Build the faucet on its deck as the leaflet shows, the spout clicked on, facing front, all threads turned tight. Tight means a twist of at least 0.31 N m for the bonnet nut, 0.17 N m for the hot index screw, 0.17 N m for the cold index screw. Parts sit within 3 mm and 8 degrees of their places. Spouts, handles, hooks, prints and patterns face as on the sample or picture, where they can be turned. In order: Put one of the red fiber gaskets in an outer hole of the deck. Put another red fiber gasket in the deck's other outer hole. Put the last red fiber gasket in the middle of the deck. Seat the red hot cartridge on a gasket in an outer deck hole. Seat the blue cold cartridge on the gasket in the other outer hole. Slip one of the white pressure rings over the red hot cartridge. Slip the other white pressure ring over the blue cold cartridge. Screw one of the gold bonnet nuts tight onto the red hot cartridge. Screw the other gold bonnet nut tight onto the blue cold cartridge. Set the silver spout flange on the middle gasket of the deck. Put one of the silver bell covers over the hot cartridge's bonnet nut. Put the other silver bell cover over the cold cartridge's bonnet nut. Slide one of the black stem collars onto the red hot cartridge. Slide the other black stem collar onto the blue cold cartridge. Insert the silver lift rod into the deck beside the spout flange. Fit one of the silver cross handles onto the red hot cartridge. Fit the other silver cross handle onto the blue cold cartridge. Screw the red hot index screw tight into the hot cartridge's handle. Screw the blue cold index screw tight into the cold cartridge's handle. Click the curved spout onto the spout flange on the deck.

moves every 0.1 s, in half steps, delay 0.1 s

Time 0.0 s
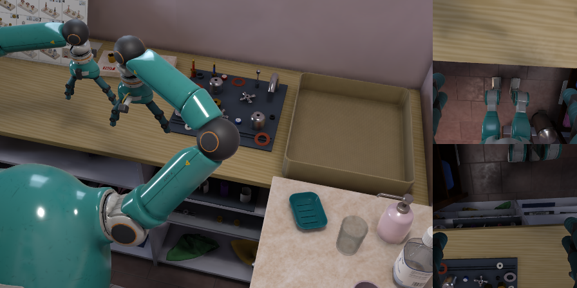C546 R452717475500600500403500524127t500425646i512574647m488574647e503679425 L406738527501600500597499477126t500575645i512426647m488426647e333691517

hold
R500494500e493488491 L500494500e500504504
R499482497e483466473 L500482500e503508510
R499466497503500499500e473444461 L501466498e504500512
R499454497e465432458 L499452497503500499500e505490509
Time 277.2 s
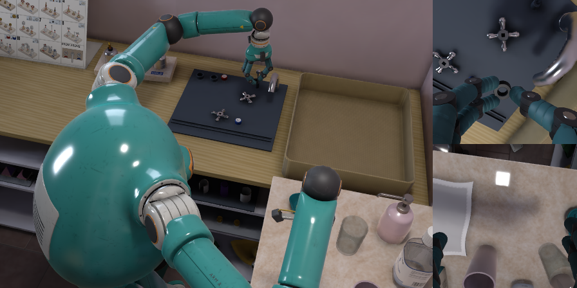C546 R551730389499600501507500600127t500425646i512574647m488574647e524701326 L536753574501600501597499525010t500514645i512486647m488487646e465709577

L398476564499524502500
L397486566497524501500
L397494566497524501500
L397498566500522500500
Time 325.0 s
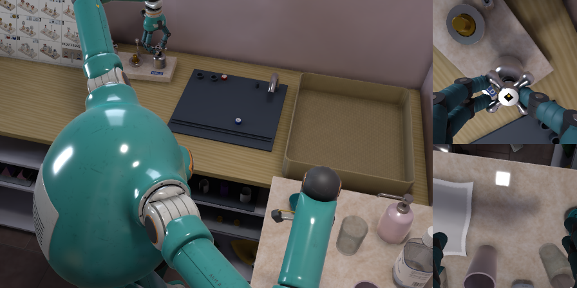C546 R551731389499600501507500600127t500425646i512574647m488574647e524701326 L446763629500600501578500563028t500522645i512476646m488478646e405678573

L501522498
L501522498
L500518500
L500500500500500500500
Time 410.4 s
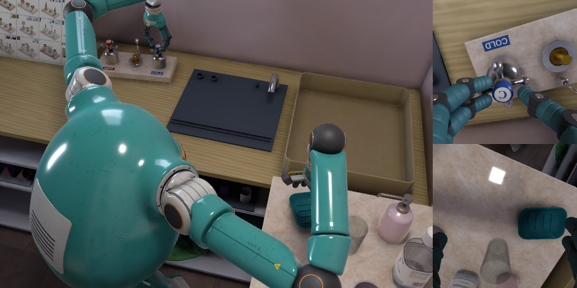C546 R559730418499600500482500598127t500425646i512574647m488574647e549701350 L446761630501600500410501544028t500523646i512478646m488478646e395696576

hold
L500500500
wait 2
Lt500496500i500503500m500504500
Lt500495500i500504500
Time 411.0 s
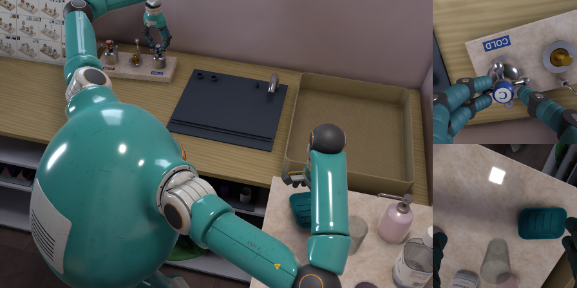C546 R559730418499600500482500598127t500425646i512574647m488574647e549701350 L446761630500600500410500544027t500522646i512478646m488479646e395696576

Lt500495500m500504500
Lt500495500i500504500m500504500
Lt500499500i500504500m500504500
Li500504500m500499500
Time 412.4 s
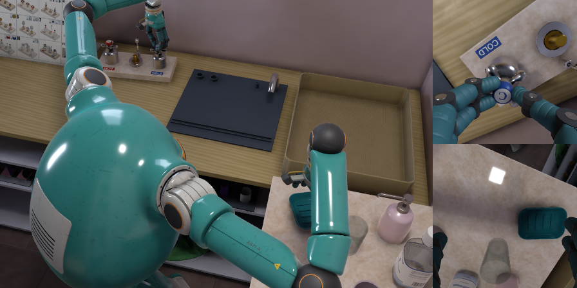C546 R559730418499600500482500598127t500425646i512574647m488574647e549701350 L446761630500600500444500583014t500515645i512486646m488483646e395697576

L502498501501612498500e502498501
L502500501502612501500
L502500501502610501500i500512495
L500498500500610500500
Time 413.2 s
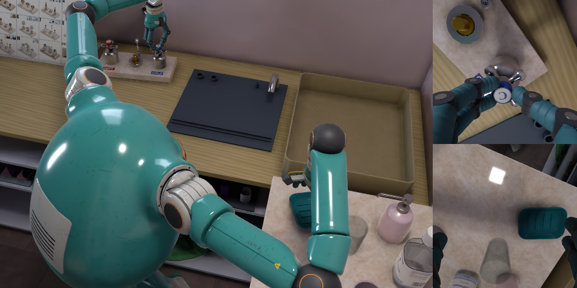C546 R559730418499600500482500598127t500425646i512574647m488574647e549701350 L447761631501600500587500549013t500516645i512487646m488484646e396698577

L500498500502606501500t500475486i500518492m500520491
L500498500501580498500
L497498501501554498500t500475487
L500500500500486500500
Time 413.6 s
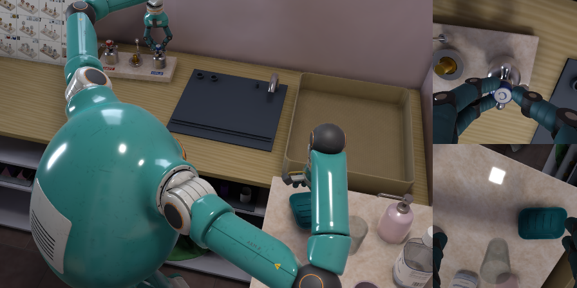C546 R559730418499600500482500598127t500425646i512574647m488574647e549701350 L447761630500600500599499484013t500515645i512487645m488484646e396698577

hold
hold
hold
hold
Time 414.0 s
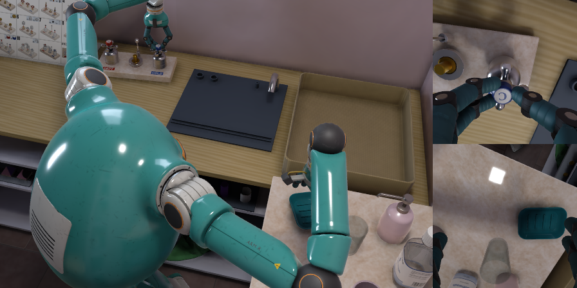C546 R559730418499600500482500598127t500425646i512574647m488574647e549701350 L447761631500600500600500494013t500515645i512488645m488484646e396698577

L498500499500522500500t500478489i500515494m500519492
L499500497500546500500t500479490i500514494
L501500498500562500500t500483492i500511495m500515494
L500500500500570500500t500480491i500514494m500517494
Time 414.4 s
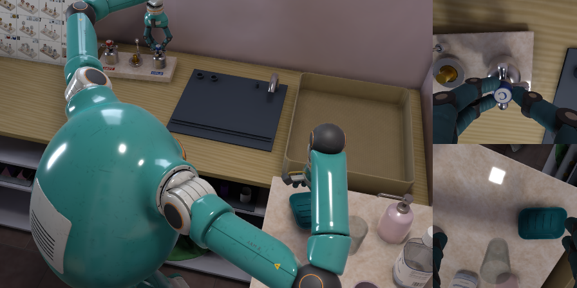C546 R559730418499600500482500598127t500425646i512574647m488574647e549701350 L447761630500600499594500466013t500515645i512486646m488484646e396699577

L500500500501568498500t500478489i500516493m500519492
L500500500501556498500t500475487i500518492m500521491
L500500500500534500500
Li500516493
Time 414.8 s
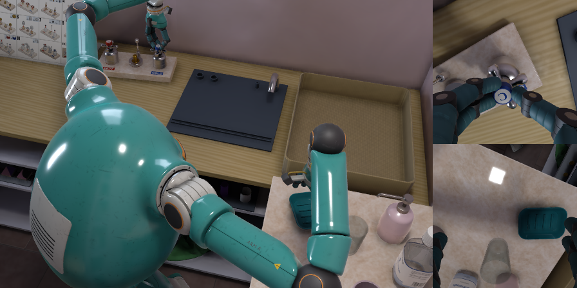C546 R559730418499600500482500598127t500425646i512574647m488574647e549701350 L447761630500600500574500433012t500515645i512488645m488484646e396699577

hold
L500500500500500500500
hold
hold
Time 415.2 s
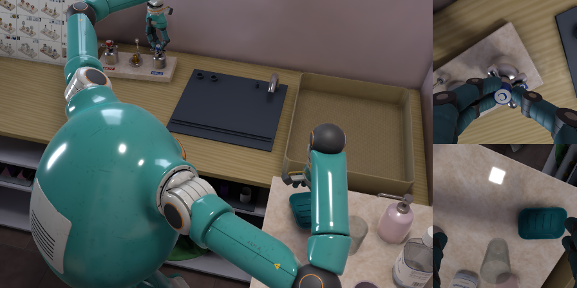C546 R559730418499600500482500598127t500425646i512574647m488574647e549701350 L447761630500600500574500433012t500515645i512488645m488484646e396699577

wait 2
Lt500479489i500513494m500519492
Lt500491496i500506498m500508497
Lt500501500i500499500m500499500
Lt500502500i500498500m500498500
Lt500503500i500497500m500497500
Lt500503500i500497500m500497500
Lt500505500i500493500m500495500
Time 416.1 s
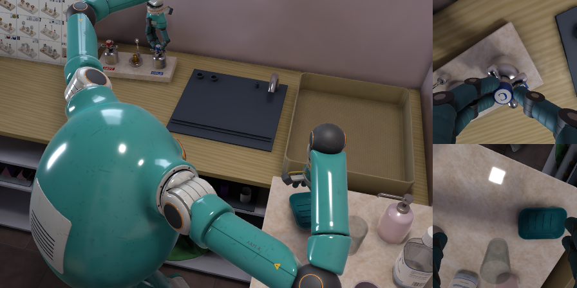C546 R559730418499600500482500598127t500425646i512574647m488574647e549701350 L447761630500600500574500433019t500519645i512485645m488480646e396699577

Li500492501
Lt500503500i500494501m500498500
Lt500502500
hold
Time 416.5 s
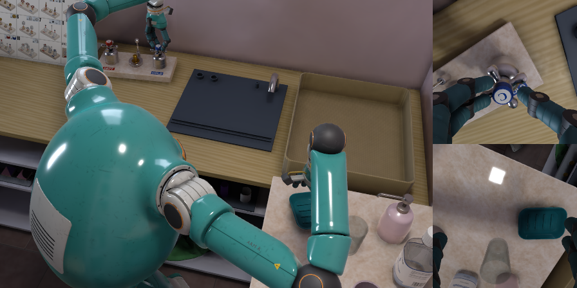C546 R559730418499600500482500598127t500425646i512574647m488574647e549701350 L447761630500600500574500433029t500523645i512478646m488477646e396699577

hold
L500478500
L500456500t500505500i500495500m500496500
L500450500t500513500i500486500m500487500
L500458500t500515500i500485500m500485500
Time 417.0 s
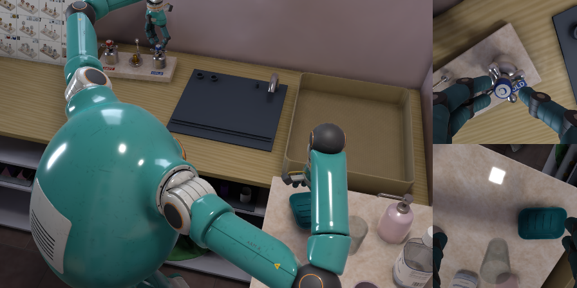C546 R559730418499600500482500598127t500425646i512574647m488574647e549701350 L447755630500600500574500433034t500526645i512476646m488475647e396697576

L500474500t500511500m500489500
hold
hold
hold
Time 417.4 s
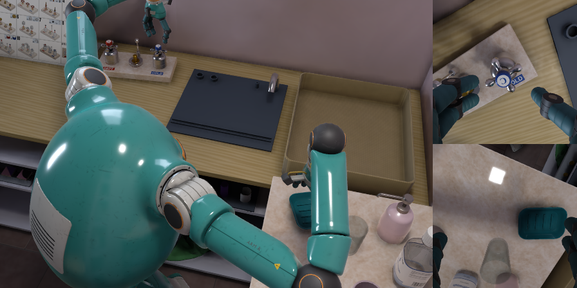C546 R559730418499600500482500598127t500425646i512574647m488574647e549701350 L447751630500600500574500433060t500539645i512462646m488462647e397696576

B500500499
B500500492
B501500478
B502499461
B502499448
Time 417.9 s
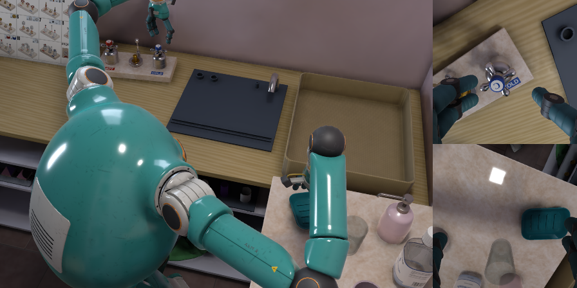C546 R558730413499600500486500599127t500425646i512574647m488574647e543701344 L456751630500600500571500429060t500539645i512462646m488462647e405696579

B502499438
B502499433
B503499431
B503499433
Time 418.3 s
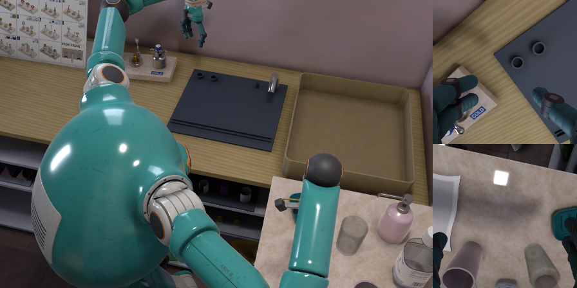C546 R552730391499600501505499600127t500425646i512574647m488574647e523701325 L492751624500600499556500417060t500539645i512462646m488462647e434696583

B502499439
B502499450
B501499463
B501500478
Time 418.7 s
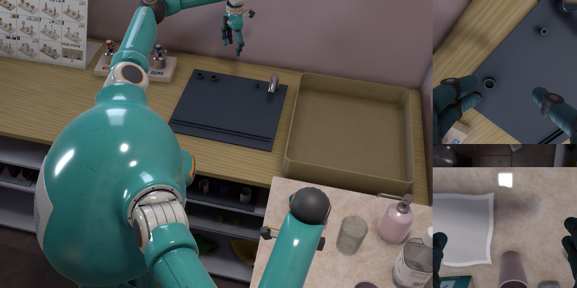C546 R542730373500600501522499597127t500425646i512574647m488574647e505701314 L524750612500600500541500409060t500539645i512462646m488462647e457696583

hold
hold
hold
hold
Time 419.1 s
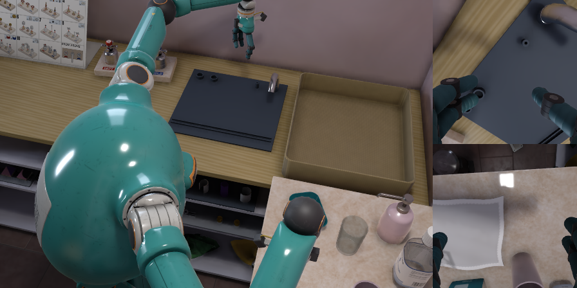C546 R541730371499600501525500597127t500425646i512574647m488574647e503701314 L528751611500600500539500408060t500539645i512462646m488462647e459696583

hold
hold
hold
L522494494503494499500
L549488486505486498500
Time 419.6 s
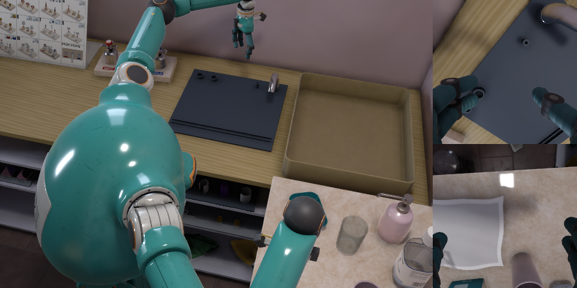C546 R541730371499600501525500597127t500425646i512574647m488574647e503701314 L528750610500600500540500408060t500539645i512462646m488462647e461696583

L579490476506480496500
L598496471506478496500
L604502469507478494500
L596506470507480494500
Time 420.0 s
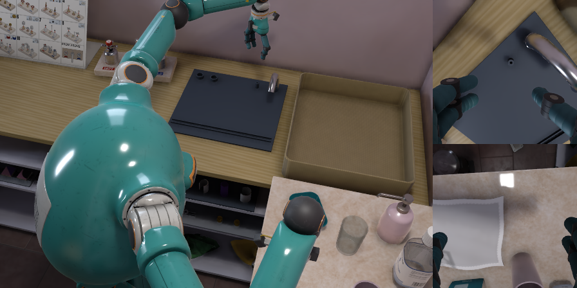C546 R541730371499600500525500597127t500425646i512574647m488574647e503701314 L546749605502600504553502415060t500539645i512462646m488462647e478699577

L569518479507480494500
L538528487506484496500
L514522497503490497500
hold
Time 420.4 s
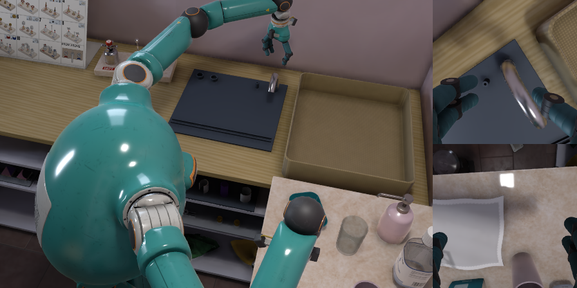C546 R541730371499600501525500597127t500425646i512574647m488574647e503701313 L559753601505600509563504423060t500539645i512462646m488462647e486701573

hold
hold
L500520496
L499540493500498500500
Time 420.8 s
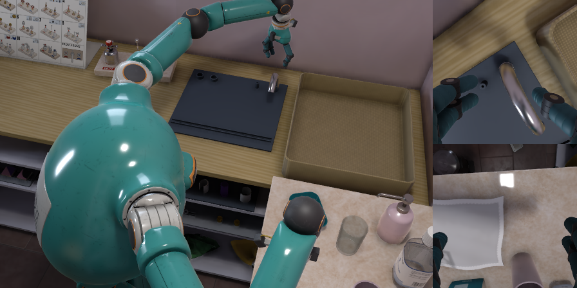C546 R541730371499600501525500597127t500425646i512574647m488574647e503701314 L559755601505599509564503423060t500539645i512462646m488462647e486702573

L500552496
L500556500501498498500
L500558500501496498500
L500558500
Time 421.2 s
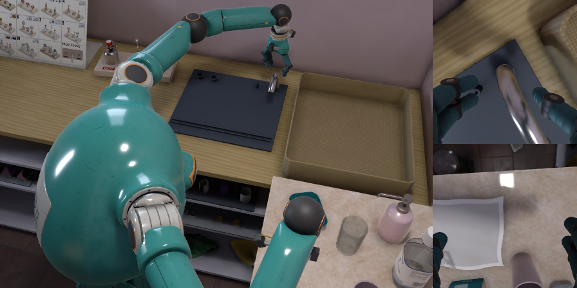C546 R541730371499600501525500597127t500425646i512574647m488574647e503701313 L559767601506599509566503425060t500539645i512462646m488462647e485707574

L500558500
L500556500
L501548498
L500540500
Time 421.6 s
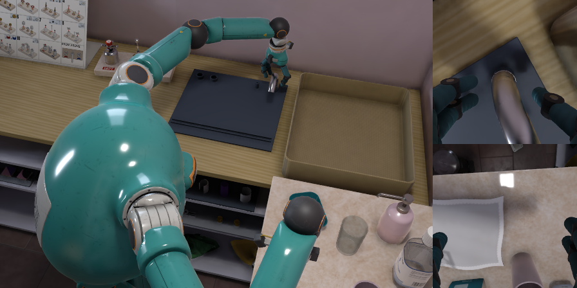C546 R541730371499600501525500597127t500425646i512574647m488574647e503701314 L559778601506599509566503425060t500539645i512462646m488462647e485712573

L500522500
hold
L500500500
hold
hold
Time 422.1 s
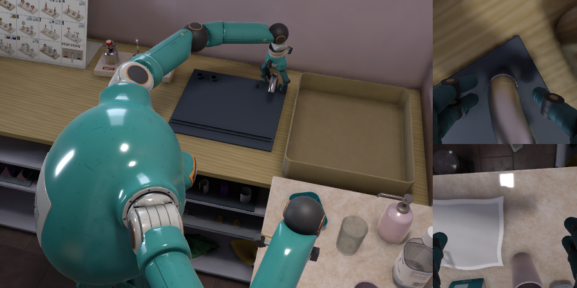C546 R541730371499600501525500597127t500425646i512574647m488574647e503701314 L559782601506599510566503425060t500539645i512462646m488462647e485714573

L498500499
L496500498t500496500i500504500m500504500
Lt500495500i500505500m500505500
Lt500495500m500505500
Lt500495500i500505500m500505500
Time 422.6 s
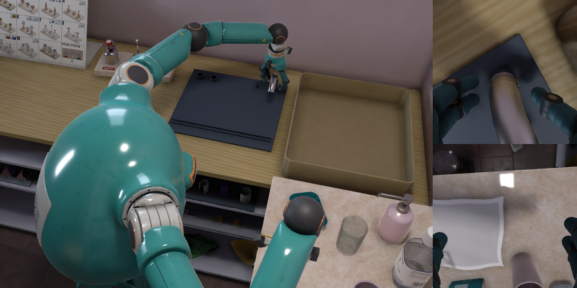C546 R541730371499600501525500597127t500425646i512574647m488574647e503701314 L559782600506599510566503425053t500536645i512465646m488465647e485714573

Lt500495500i500505500m500505500
Lt500495500i500505500m500505500
Lt500495500i500505500m500505500
Lt500495500i500505500m500505500
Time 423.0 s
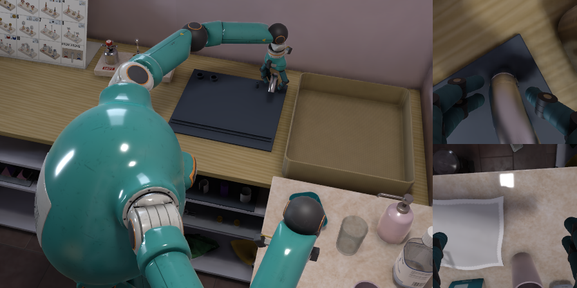C546 R541730371499600501525500597127t500425646i512574647m488574647e503701314 L559782600506599510566503425043t500530645i512471647m488471647e485714573

Lt500495500i500505500m500505500
Lt500495500i500505500m500505500
Lt500495500i500505500m500505500
Lt500495500i500505500m500505500
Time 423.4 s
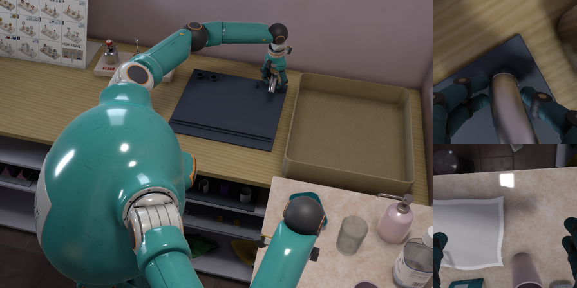C546 R541730371499600501525500597127t500425646i512574647m488574647e503701314 L559782600506599510566503425031t500524645i512476647m488476647e485714573

Lt500495500i500505500m500505500
Lt500501500i500499500m500505500
Lt500501500i500499500m500505500
Lm500505500
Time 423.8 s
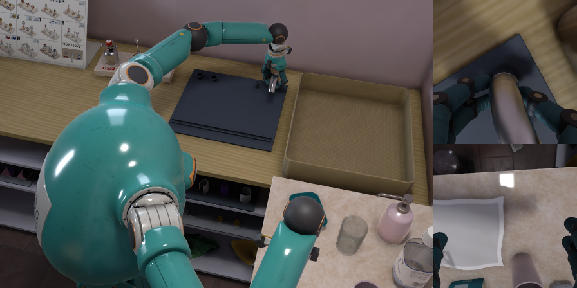C546 R541730371499600501525500597127t500425646i512574647m488574647e503701314 L559782600506599510566503425026t500523646i512477647m488482647e485714573

Lm500502500
Lt500488496i500510497m500508497
Lt500480492i500516495m500514494
Lt500485494i500513496m500511495
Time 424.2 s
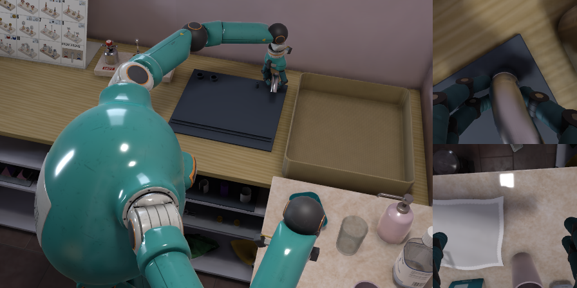C546 R541730371499600501525500597127t500425646i512574647m488574647e503701314 L559782600506599510566504425022t500521645i512478646m488485646e485714573

Lt500483493i500514495m500512495
Lt500481492i500517494m500513495
Lt500479491i500518493m500515494
Lt500478491i500519493
hold
L502496501t500474487i500523491m500519491
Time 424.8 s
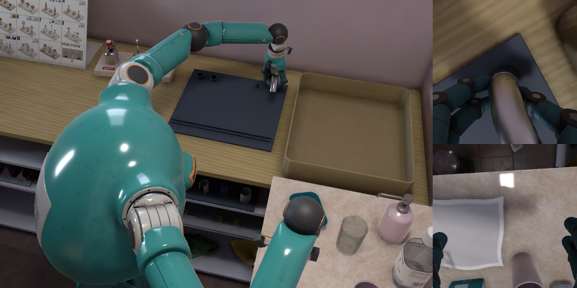C546 R541730371499600501525500597127t500425646i512574647m488574647e503701314 L559782600505599510566504425019t500519645i512479646m488486646e485714573

L502476501t500472485i500526489m500522490
L497452503t500470484i500527489m500523489
L475436509t500471484
L447438519
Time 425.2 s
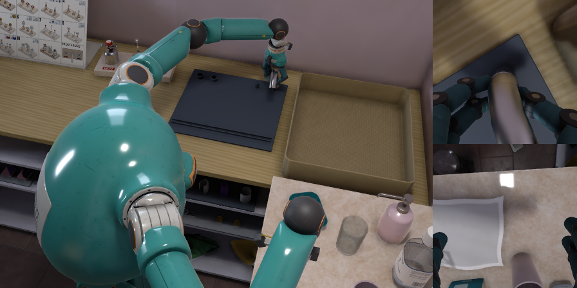C546 R541730371499600501525500597127t500425646i512574647m488574647e503701314 L557774601506599510566504425017t500518644i512479646m488488645e482710575

L414458530497500501500t500473486i500526489m500518491
L394482537497502503500t500479490i500521492m500514494
L392496538497502503500t500476488i500524490m500516492
L405498532495504502500t500473486i500526489m500519491
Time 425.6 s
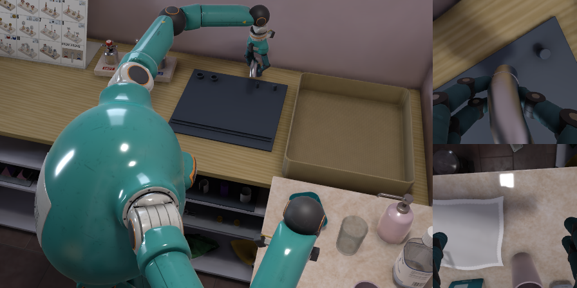C546 R541730371499600501525500597127t500425646i512574647m488574647e503701314 L536768608505600509565503424017t500518644i512479646m488488645e462703583

L427500524t500471484i500528488m500520490
L449500518497502503500
L473500508t500471485
L492498503
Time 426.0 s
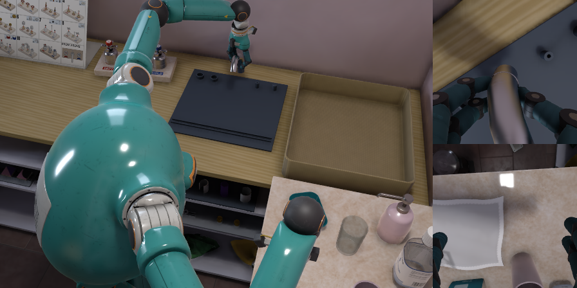C546 R541730371499600501525500597127t500425646i512574647m488574647e503701313 L524768612503600506564503423017t500518644i512479646m488488645e453700584

hold
hold
B500500501
B499500511
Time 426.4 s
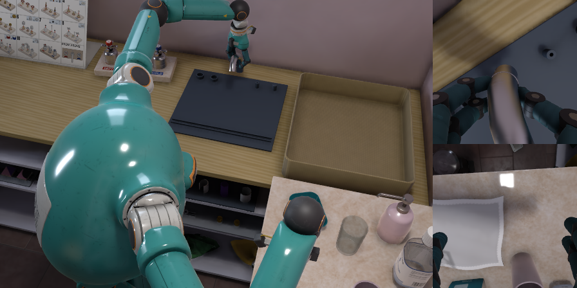C546 R541730371499600501525500597127t500425646i512574647m488574647e503701314 L524768612503600506564503423017t500518644i512479646m488488645e453700584

B497500528
B495501545
B494501552
B494501548
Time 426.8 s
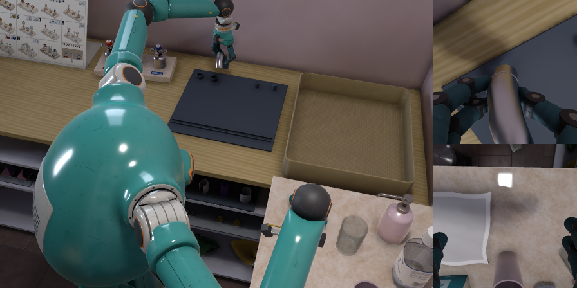C546 R547730382499600500513500599127t500425646i512574647m488574647e516701321 L502768620502600507573503431017t500518644i512479646m488488645e434700584

B495500535
B498500517
hold
hold
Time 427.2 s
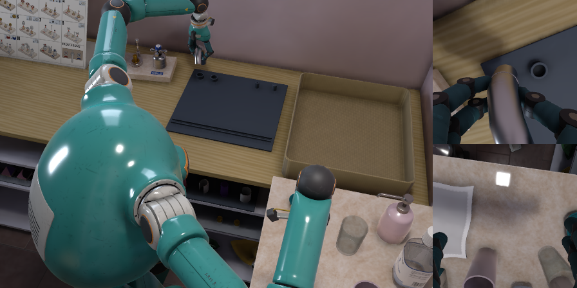C546 R549730389499600500507500600127t500425646i512574647m488574647e523701326 L489768623502600507577503436017t500518644i512479646m488488645e424700583

hold
hold
hold
hold
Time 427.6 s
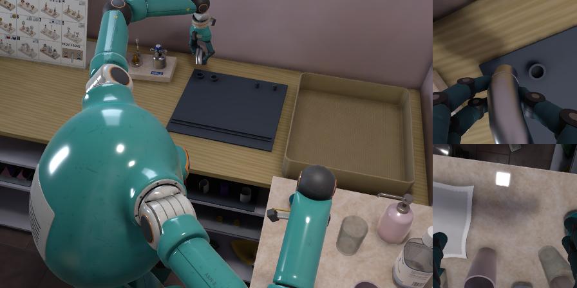C546 R549730389499600500507500600127t500425646i512574647m488574647e522701326 L489768623502600507577503436017t500518644i512479646m488488645e424700583

L496476500
L488450502501502498500
L465432505t500472485i500528487m500519491
L441430508503502499500
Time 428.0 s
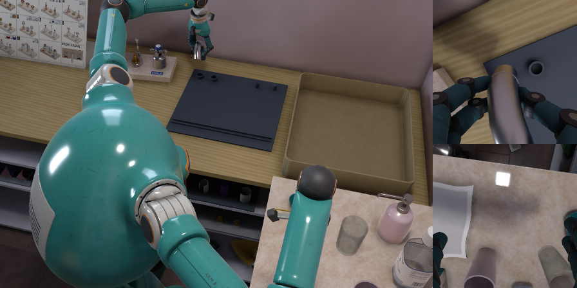C546 R549730389499600500507500600127t500425646i512574647m488574647e522701326 L486759624503600507576503435017t500518644i512479646m488488645e420695582

L413438512503502499500
L395456513501502498500
L385472516501502498500
L381484516501502498500
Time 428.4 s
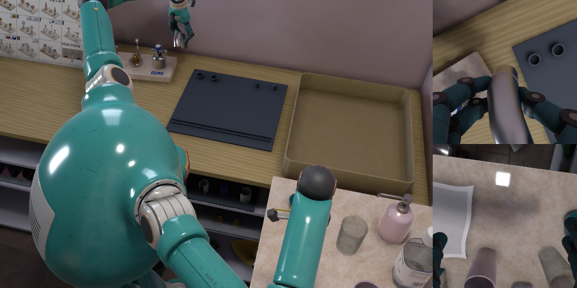C546 R549730389499600500507500600127t500425646i512574647m488574647e522701326 L465749627504599510575503434017t500518644i512479646m488488645e404683575

L381494516503502497500
L381500516e447456455
L381510516501502498500e456470460
L387522517501502498500e464480468
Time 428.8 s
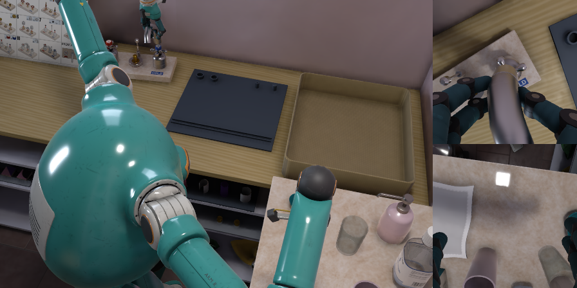C546 R549731389499600501507500600127t500425646i512574647m488574647e522701326 L439749630507599511574503433017t500518644i512479646m488488645e392672566

L404540513503502499500
L429554510503502499500
L459558505502502501500
L484548502502502501500
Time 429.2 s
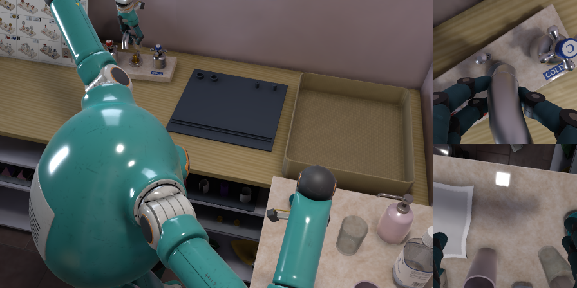C546 R549730389499600500507500600127t500425646i512574647m488574647e522701326 L422759633508599513573503432017t500518644i512479646m488488645e389672563

L498526499
hold
L500498500500500500500
hold
L500500500
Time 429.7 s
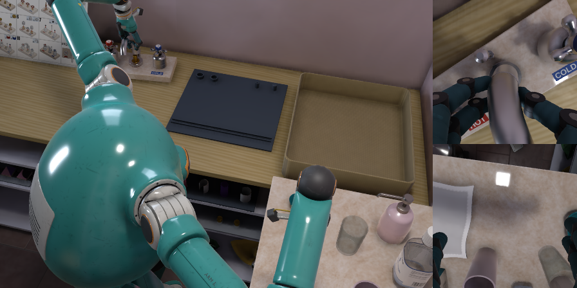C546 R549730389499600500507500600127t500425646i512574647m488574647e522701326 L422763633508599514573504432017t500518644i512479646m488488645e390672564

hold
L499502497493500508500
L499504497486500518500
L501506498485500520500
L501506498488500519500
